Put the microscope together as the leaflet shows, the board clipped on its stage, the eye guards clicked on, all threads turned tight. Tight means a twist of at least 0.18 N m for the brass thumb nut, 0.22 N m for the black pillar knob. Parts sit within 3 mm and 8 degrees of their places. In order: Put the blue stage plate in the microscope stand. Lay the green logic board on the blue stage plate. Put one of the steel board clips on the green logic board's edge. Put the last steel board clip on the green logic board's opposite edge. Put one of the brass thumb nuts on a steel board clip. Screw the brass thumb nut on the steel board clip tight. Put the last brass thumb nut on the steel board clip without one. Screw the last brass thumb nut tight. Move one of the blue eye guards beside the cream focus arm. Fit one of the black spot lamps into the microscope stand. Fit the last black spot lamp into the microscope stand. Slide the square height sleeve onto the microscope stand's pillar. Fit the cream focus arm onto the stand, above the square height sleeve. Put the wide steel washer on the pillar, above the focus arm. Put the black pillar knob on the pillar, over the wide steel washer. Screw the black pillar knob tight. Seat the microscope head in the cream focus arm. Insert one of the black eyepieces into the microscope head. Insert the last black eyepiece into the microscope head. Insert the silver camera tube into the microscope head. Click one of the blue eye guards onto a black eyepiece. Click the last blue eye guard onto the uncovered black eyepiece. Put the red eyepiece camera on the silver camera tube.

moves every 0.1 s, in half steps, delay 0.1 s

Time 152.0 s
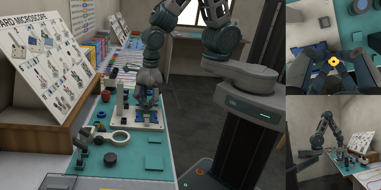C526 R514595428500600500584500555022t500481658i521500658m500522658r479500657e553470441

R502500501500450500500t500494499i505500499m500505499r495500499
R500500500500418500500r495500500
R500500500500398500500t500497500i502500499m500501500r498500500
R501500498501390498500
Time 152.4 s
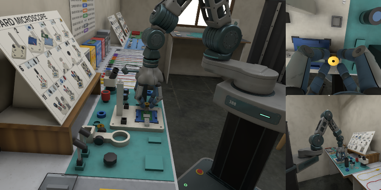C526 R514595428500600500550500586033t500475657i525500658m500526657r474500657e553470441

R503500499501390498500t500501500
R502500501500390500500t500501500m500499500e507506509
R500500500500390500500
R500500500500390500500
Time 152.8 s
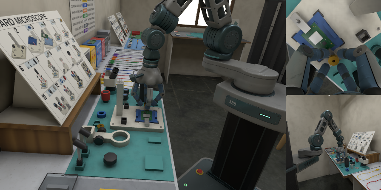C526 R514595428500600500472500596031t500475657i525500657m500525657r474500657e554471442

R498500499500390500500
R500500500498390499500
R502500501498392499500
R500500500500392500500e506506506
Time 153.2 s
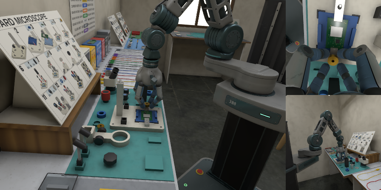C526 R514595428500600500411500546031t500475657i525500657m500525657r474500657e554472442

R500500500500390500500
R500500500500390500500
R500500500500390500500
R498500499500390500500
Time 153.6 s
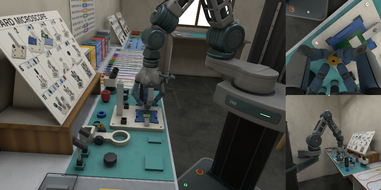C526 R514595428500600500405500467031t500475657i525500657m500525657r474500657e555472443

R500500500500390500500
R500500500500390500500e507504504
R500500500500390500500
R502498501500390500500
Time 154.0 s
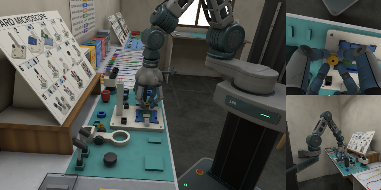C526 R514595428500600500468500405031t500475657i525500657m500525657r474500657e556473444

R500500500500390500500
R500500500502392501500
R500500500502392501500
R500500500500390500500e507502504
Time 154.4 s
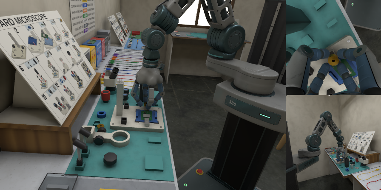C526 R514595428500600500537500407031t500475657i525500657m500525657r474500657e556473443

R500500500500390500500
R500498500500390500500
R501500498500390500500
R500500500500390500500
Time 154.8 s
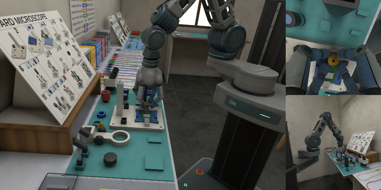C526 R514595428500600500593500463031t500475657i525500657m500525657r474500657e557474444

R500500500500414500500
R500500500500458500500
hold
hold
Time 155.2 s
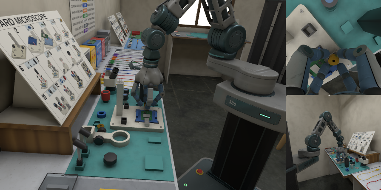C526 R514595428500600500599500512031t500475657i525500657m500525657r474500657e557474444

hold
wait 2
R500502500
hold
hold
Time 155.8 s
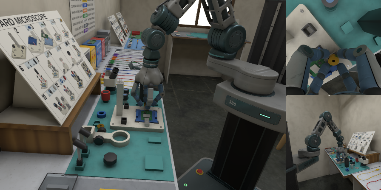C526 R514595428500600500599500511031t500475657i525500657m500525657r474500657e556474444

hold
R500500500500502500500t500505500i496500500m500495500r510500500
R500500500500506500500
R500500500500514500500t500505500i496500500m500495500r504500500
R500500500500528500500t500505500i496500500m500495500r499500500e505502503
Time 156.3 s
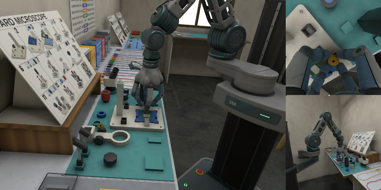C526 R514595428500600500600500508024t500479658i522500657m500522658r480500658e556474444

R500500500500560500500t500504498i495500498m500494497r507500497
R500500500500592500500t500510494i484500492m500483491r520500490
R500500500500608500500t500517490i475500485m500473484r529500483
R500498500500610500500t500518489i472500483m500471482r530500481
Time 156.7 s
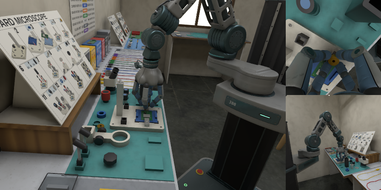C526 R514596428500600500586500449019t500481657i520500657m500520657r482500657e556474444

R500498500500610500500r529500482e502498501
R500498500500612500500t500517491i473500484
R501498498500612500500m500472483
R501498498500612500500
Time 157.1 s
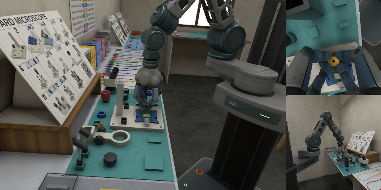C526 R514596428500600500522500402019t500481656i520500657m500519657r482500657e556474444

R501498498500610500500e502500501
R501498498500610500500
R501498498500610500500
R501498498500612500500
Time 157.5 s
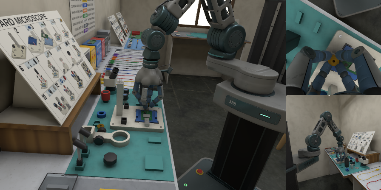C526 R514596428500600500444500417019t500481656i520500657m500519657r482500657e556473443

R501498498500612500500
R499498497500610500500
R499498497500610500500e502500501
R499496497500612500500
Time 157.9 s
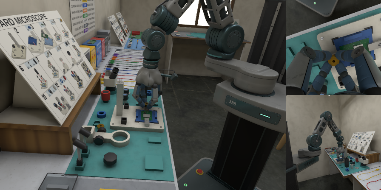C526 R514596428500600501403500474019t500481656i520500657m500519657r482500657e555473443

R499496497499612502500
R498498499499610502500
R498496499499610502500
R498496499500612500500
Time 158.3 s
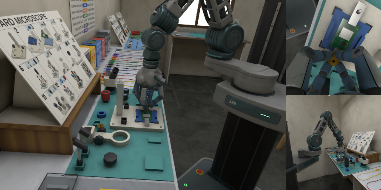C526 R514596428500600501415500553019t500481656i520500657m500519657r482500657e554472442

R498498499500612500500
R498496499499610502500e502498501
R498496499499610502500
R498496499499612502500
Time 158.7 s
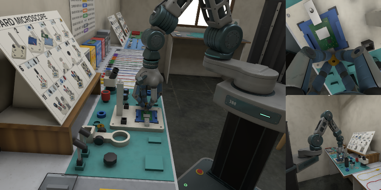C526 R514596428500600500481500598019t500481656i520500657m500519657r482500657e553471442

R498496499500612500500
R497496501500612500500
R497496501500612500500e502498501
R498496499502604501500m499472483
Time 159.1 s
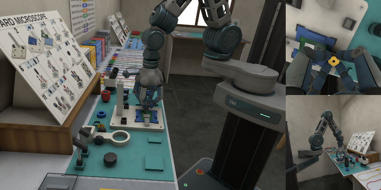C526 R514596428500600500559500581019t500481656i520500657m500519657r482500657e552471441

R500496500502564501500m499472482
R500496500500524500500i473500483m499472482
R499496502m499472482
Rt500512494i480500489m499479488r522500488
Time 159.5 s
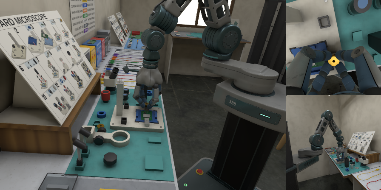C526 R514596428500600500586500552019t500481656i520500657m500519657r482500657e552471440

Rt500511495i481500490m498480489r521500489
Rt500513494i478500488m498477487r524500487
R500496500502498501500t500507497i489500495m499488494r513500494
R500498500502494501500t500500499i501500500m500499500r501500500
R500498500500484500500t500498500i502500500m500502500r498500500
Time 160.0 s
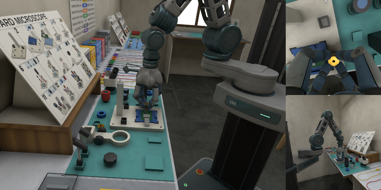C526 R514596428500600500585500553020t500481657i520500657m500520657r481500658e552471440

R499498502500472500500t500497500i503500500m500503500r497500500
R499498502500448500500m500502499r498500499
R500500500500418500500i501500500r499500499
R501500498500398500500
